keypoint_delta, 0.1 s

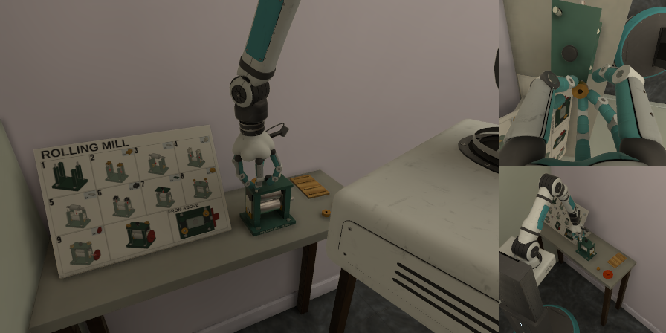R 16 395 678, 6 99 10, -35 11 -93, 19, tips 0 -25 147, 35 -11 146, 8 11 148, -8 12 147, -37 -12 146. Base. Camera 1364, 0 46 89, 100 0 0

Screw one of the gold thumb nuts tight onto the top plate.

R499509501496502485507499512t500507496i500500500m495494496r505494496l500500500 B500500500
